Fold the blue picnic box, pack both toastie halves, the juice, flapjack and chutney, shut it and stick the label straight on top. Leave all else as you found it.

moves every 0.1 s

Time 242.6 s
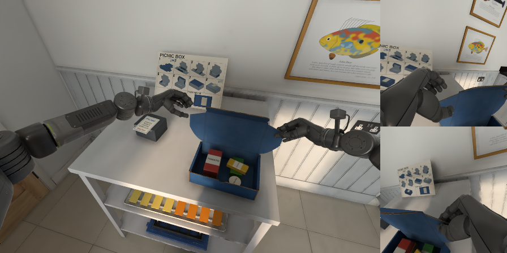C540 R581609372422558524529500596000t515539624i520551626m503550625r488549621l472549609e634573262 L499597392582556493475525407040t515481625i522426625m504426625r488425621l472423609e407570310 E506541

L486511515476501506500
L489507511482500505500
hold
L498500500
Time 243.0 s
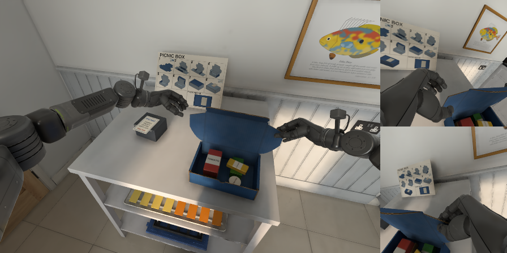C540 R581609372422558524529500596000t515538624i522551626m503550625r488549621l472549609e633573262 L495600396579557478474500404040t515481625i522426625m504426625r488425621l472423609e413565314 E506541

hold
hold
hold
hold
L500500498
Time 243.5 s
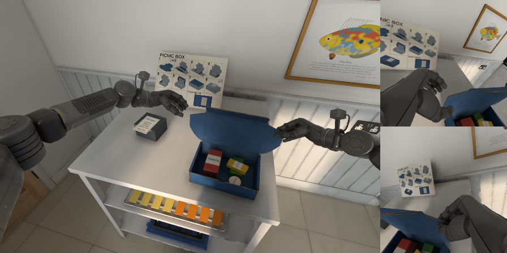C540 R581609372422558524529500596000t515538624i522551626m503550625r488549621l472549609e634573262 L495600396579557479474500404040t515481625i522426625m504426625r488425621l472423609e413565314 E506541

L500500498
hold
Rt502528487i498487495m502492496r500497498 L499499499
hold
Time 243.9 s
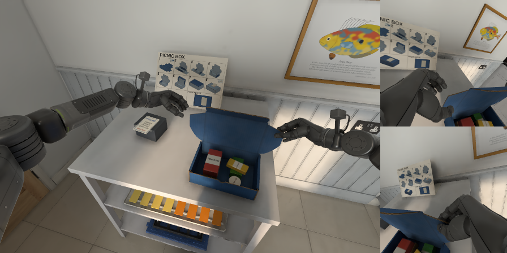C540 R581609372422558524529500596000t515538624i522551626m504550626r487549621l472549609e634573262 L495601396579557479474500404040t515481625i522426625m504426625r488425621l472423609e413565314 E506541

L499499499
Le501506499
Le502513499
Le503519498
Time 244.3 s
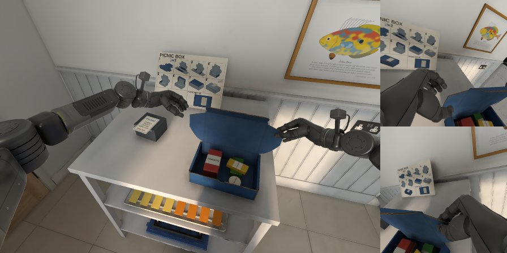C540 R581609372422558524529500596000t515538624i522551626m505550626r487549621l472549609e634573262 L495601396579557479474500404040t515481625i522426625m504426625r488425621l472423609e413567314 E506541

Le505521499
Le506521499
Le507522498
Le508522497
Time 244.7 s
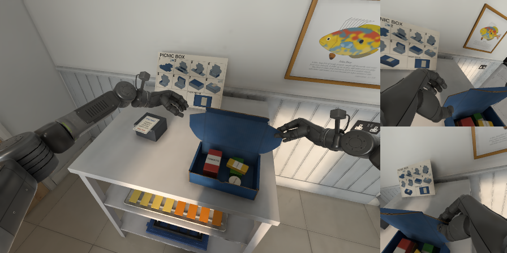C540 R581609372422558524529500596000t515538624i522551626m505550626r487549621l472549609e634573262 L495601396579557479474500404040t515481625i522426625m504426625r488425621l472423609e415575313 E506541

Le510522498
Le512521498
Le514522498
Le515520498
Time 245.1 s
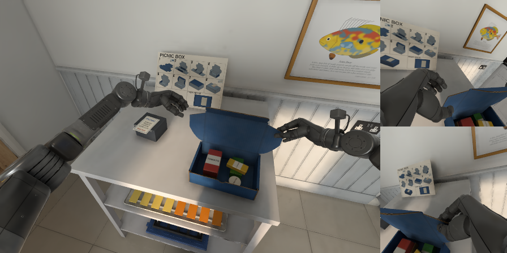C540 R581609372422558524529500596000t515538624i522551626m505550626r487549621l472549609e634573262 L495601396579557479474500404040t515481625i522426625m504426625r488425621l472423609e418584312 E506541

Le517520498
Le519519498
Le522519499
Le523518498
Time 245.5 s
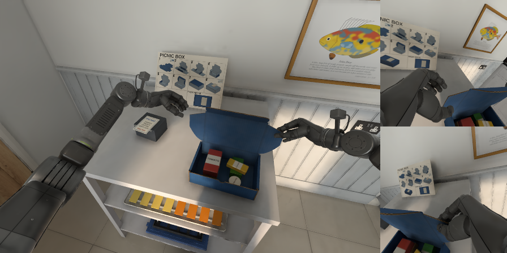C540 R581609372422558524529500596000t515538624i522551626m505550626r487549621l472549609e634573262 L495601396579557479474500404040t515481625i522426625m504426625r488425621l472423609e425592310 E506541

Le524515499
hold
Le510504500
hold
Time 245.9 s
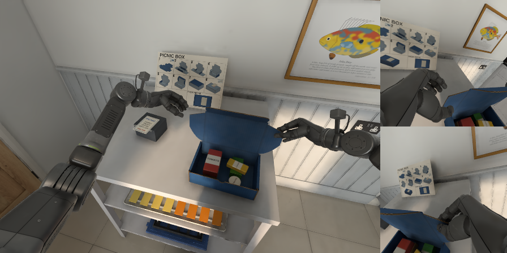C540 R581609372422558524529500596000t515538624i522551626m505550626r487549621l472549609e633573262 L495601396579557479474500403040t515481625i522426625m504426625r488425621l472423609e431596310 E506541

hold
hold
L509505503500502500500
L518510505500503500500
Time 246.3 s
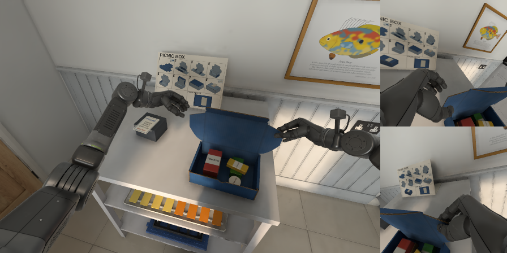C540 R581609372422558524529500596000t515538624i522551626m505550626r487549621l472549609e634573262 L498602397579557477472500404040t515481625i522426625m504426625r488425621l472423609e433596310 E506541

L523513502499503500500
L520513497
L518513494
L515512493
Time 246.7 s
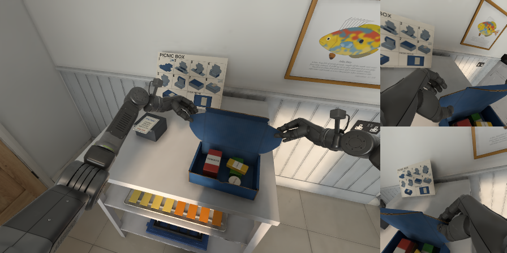C540 R581609372422558524529500596000t515538624i522551626m505550626r487549621l472549609e633573262 L506608396578557475470499404040t515481625i522426625m504426625r488425621l472423609e439596311 E506541

L510506495
hold
hold
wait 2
Ri497486494m499491495r501497499
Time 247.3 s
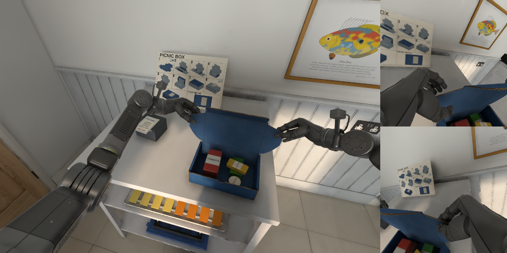C540 R581609372422558524529500596000t515538624i522551626m505550626r487549621l472549609e633573262 L508609396578557475471499404040t515481625i522426625m504426625r488425621l472423609e440597311 E506541

L498499499
hold
hold
hold
Rt502527487m503492495 Lt500496499i499501500m500503500r500502500l500503500
